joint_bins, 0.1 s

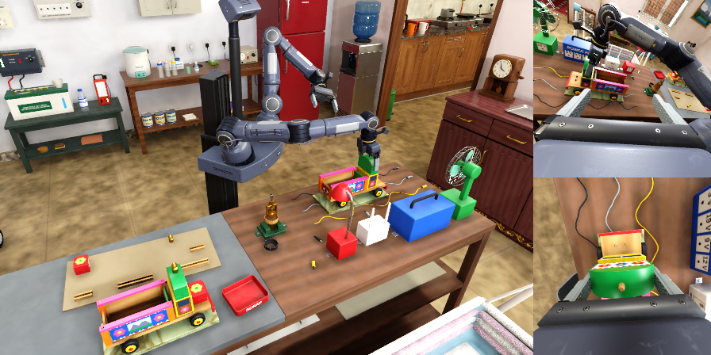R joints -8 81 61 40 105 -83 -9, 643 68 175, 10 14 -98, 80 -61 0, 98. L joints 29 -10 0 130 60 60 78, 369 193 357, 54 -74 -40, -68 -66 31, 110. Torso joints 546. Base. Camera 923 -1414 995, -41 74 -53, 88 48 0

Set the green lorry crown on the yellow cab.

128 128 128 128 128 128 128 203 128 128 128 128 128 128 128 255 128 128 128 128
